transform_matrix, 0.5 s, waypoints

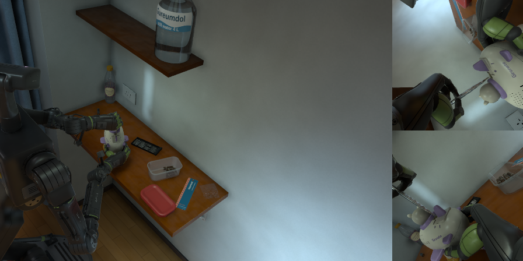R 460 18 80, 46 88 -11, 89 -46 -3, 73, tips 16 3 125, 21 92 126, 4 90 125, -12 85 121, -28 104 102. L 477 31 244, 87 47 -12, -47 88 7, 0, tips 19 -38 105, 19 -54 107, 6 -46 62, -10 -44 55, -22 -42 51. Base. Camera -287 -1063 1271, 61 49 -62, 71 -69 14
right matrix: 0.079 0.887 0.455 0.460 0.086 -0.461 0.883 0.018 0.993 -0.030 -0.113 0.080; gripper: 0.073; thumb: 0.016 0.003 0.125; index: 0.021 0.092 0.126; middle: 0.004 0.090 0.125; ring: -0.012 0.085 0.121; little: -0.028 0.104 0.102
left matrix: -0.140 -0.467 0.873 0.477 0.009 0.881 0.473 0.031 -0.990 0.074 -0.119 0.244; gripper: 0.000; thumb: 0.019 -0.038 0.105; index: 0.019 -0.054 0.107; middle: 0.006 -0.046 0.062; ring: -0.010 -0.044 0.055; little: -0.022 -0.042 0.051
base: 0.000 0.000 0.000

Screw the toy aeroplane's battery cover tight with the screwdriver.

right matrix: 0.076 0.887 0.455 0.461 0.083 -0.461 0.884 0.018 0.994 -0.030 -0.109 0.079; gripper: 0.058; thumb: 0.019 0.057 0.112; index: 0.020 0.056 0.121; middle: 0.006 0.071 0.122; little: -0.028 0.105 0.101
left matrix: -0.136 -0.639 0.757 0.473 -0.015 0.766 0.643 0.030 -0.991 0.076 -0.114 0.241; thumb: 0.021 -0.051 0.099; index: 0.025 -0.032 0.086; middle: 0.006 -0.046 0.060; little: -0.022 -0.042 0.050
base: 0.000 -0.001 0.000
